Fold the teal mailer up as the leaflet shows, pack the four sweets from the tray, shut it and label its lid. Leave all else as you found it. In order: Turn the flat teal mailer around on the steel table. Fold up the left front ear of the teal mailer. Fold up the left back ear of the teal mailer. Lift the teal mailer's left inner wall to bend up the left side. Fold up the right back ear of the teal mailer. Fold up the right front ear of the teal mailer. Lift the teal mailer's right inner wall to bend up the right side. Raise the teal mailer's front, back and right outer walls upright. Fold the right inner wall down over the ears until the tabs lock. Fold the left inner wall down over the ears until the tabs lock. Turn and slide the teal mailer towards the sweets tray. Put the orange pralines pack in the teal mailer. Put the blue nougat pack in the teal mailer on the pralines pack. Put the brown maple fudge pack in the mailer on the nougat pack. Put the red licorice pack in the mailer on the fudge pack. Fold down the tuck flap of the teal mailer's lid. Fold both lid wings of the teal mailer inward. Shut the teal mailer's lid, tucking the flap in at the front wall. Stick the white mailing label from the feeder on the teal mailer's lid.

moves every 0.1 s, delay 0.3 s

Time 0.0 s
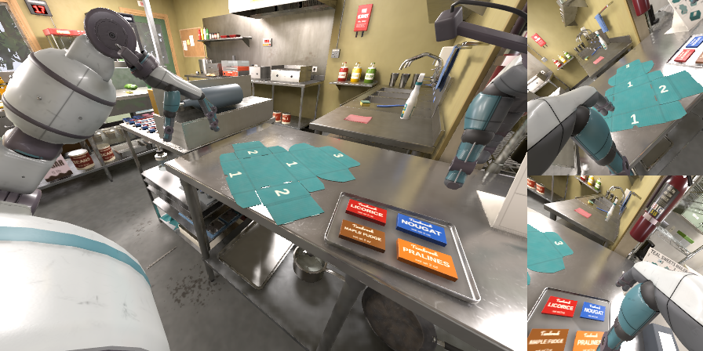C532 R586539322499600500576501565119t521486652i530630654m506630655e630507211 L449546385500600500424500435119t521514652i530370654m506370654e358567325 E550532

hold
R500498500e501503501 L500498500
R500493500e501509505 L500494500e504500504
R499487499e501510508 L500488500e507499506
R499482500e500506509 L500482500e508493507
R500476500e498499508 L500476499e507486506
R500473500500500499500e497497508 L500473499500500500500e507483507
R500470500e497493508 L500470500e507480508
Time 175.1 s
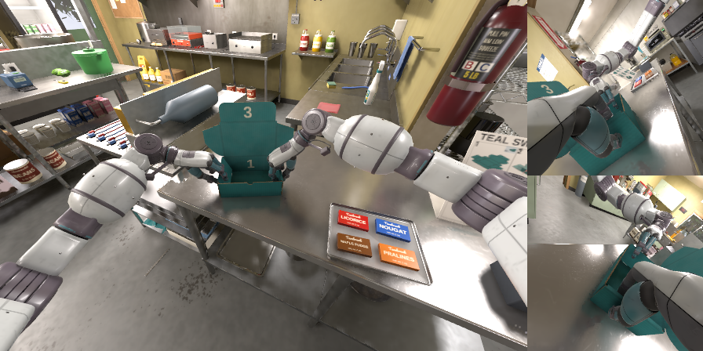C542 R517627388502600509401503487000t522550653i524574653m509557576e619574312 L458623382550586510414550502002t522454651i523419655m508445583e374610279 E500542

L499515502m500500497
R503515499
hold
Lt501493498i503520494
L500516502t501492498i503521494m500502500
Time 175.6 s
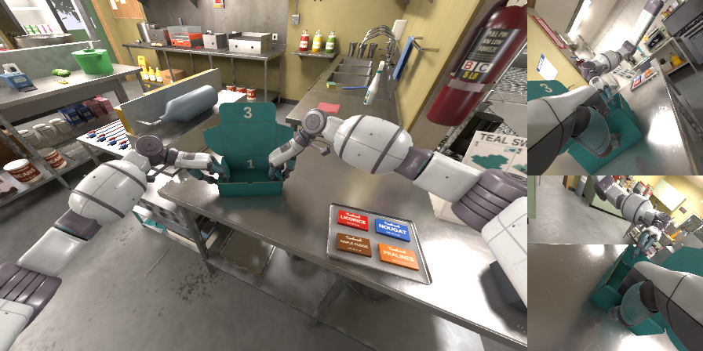C542 R517627388502600509401503487000t522550653i524574653m509557575e619574313 L458625383550586510414550502000t522453650i523420654m508443581e373610279 E500542

L500518502t501491497i503521493
Lt501491497i503521493
Lt501490497i503521493m500501500
Li504521493
L500517502t502489497i504522493
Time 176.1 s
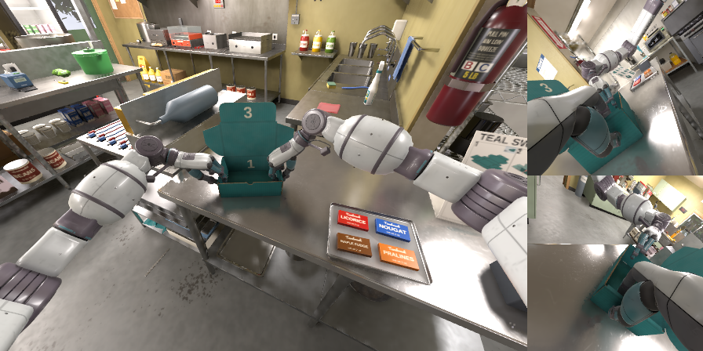C542 R517627388502600509401503487000t522550653i524574653m509557575e619574313 L458625383550586511414550502000t522451649i524423654m508443581e373610279 E500542

hold
Lt502488496i504524492m500501498
hold
Lt502487495i504526490
hold
Lt501489496i502523492m501501498
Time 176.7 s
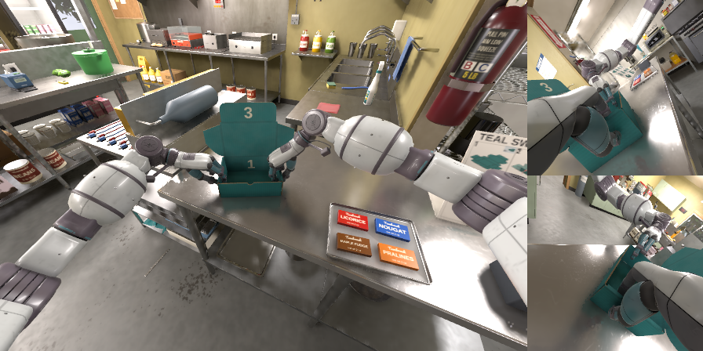C542 R517627388502600509401503487000t522550653i524574653m509557575e620574313 L457625383549586511413550502000t522450649i525423654m508443582e373610279 E500542

Lt501492497i501520493
Lt501494498i502518494
Lt501495499i503516495m500501498
Lt501496499i502515495
Lt501497500i502515496
Li502514496
hold
Lt501497499
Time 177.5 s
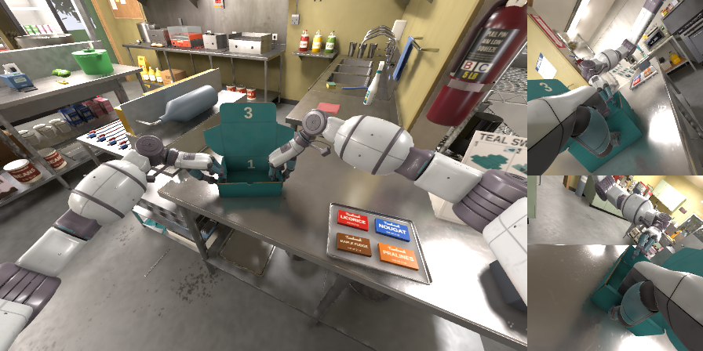C542 R517627388502600509401503487000t522550653i524574653m509557576e620574313 L457625383549586511413549502000t522450649i524424654m509442581e373610279 E500542

L501511502498500505500t502488495i504524491m500502498
L503503502498499512500t502484494i504527490
L504500503498499517500t502483494i504527489
L504499503498499519500t503482493
L504500503499499519500t503480492i505526490
L503501504499498519500
L502504504500498516500t502478491
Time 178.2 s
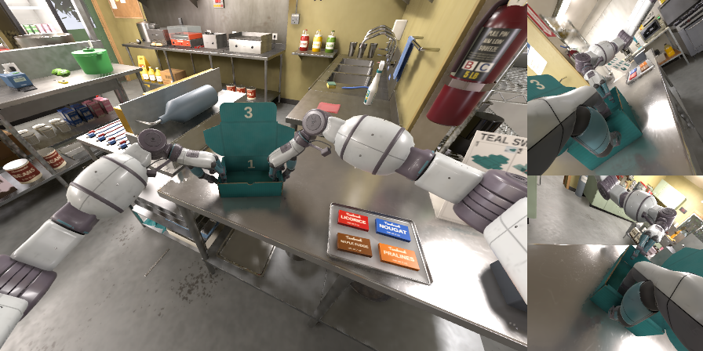C542 R517627388502600509401504487000t522549653i524574653m509557575e620574312 L458625382536593510407536500000t522451650i524427653m509444578e372605282 E500542

L500508503500499511500
L499512501499500506500
L498515501499501503500
L498517501t499479491
L498519501
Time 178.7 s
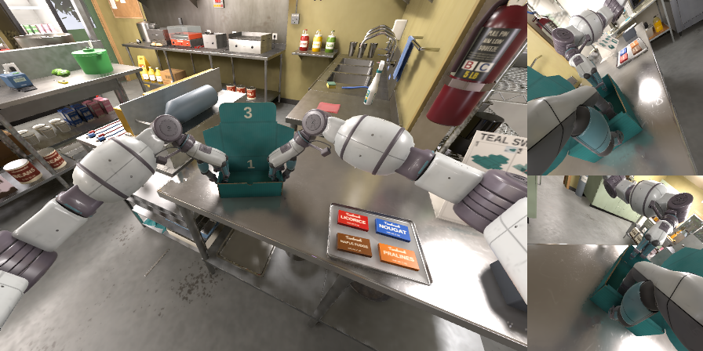C542 R517627388502600510401503487000t522550653i524574653m509557576e620574312 L458624383508599510400508497000t527452651i533429654m509444579e372597289 E500542

L498519502
L498519502
hold
hold
L498519502t499482493i496523490
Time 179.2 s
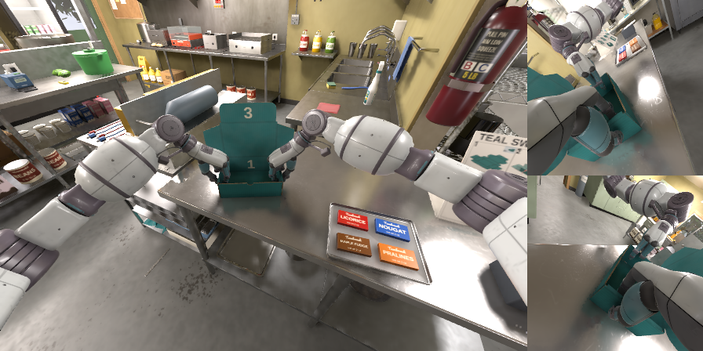C542 R517627388502600509401503487000t522550653i524574653m509557575e620574313 L458625384506599510400506497000t526451650i533429654m509444579e372597290 E500542

L498520502t498485495i495520492
Lt498487496i496518493
L498520504t500489496i500516494
Lt501490497i502515495
Lt501491497i502514495m500500501
Li502513495
Li502512496
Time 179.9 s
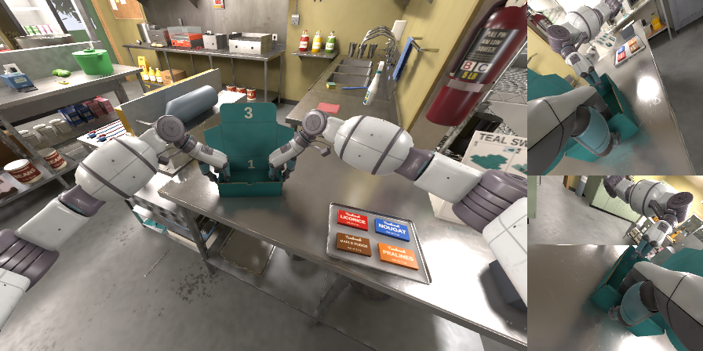C542 R517627388502600509401503487000t522550653i524574653m509557576e620574313 L458625383506599510400506497000t522452650i524429653m509444577e372597291 E500542

Lt501492498
hold
Lt501494498i502510497
L497516504t501496499i501507498
L497514503t500498500i500505499
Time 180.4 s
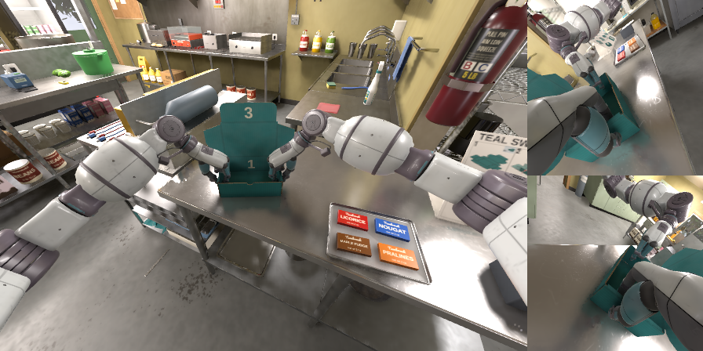C542 R517627388502600509401503487000t522550653i524574653m509557576e620574313 L459626383505599510400506498000t522453651i525429653m509443577e372597291 E500542

L497513503t500499500i500504499
L497512504t500500501i500503499
Lt500501500i500502499
Lt500501500
L497513503i500501500m500501503
L497514503i500502500m500501504
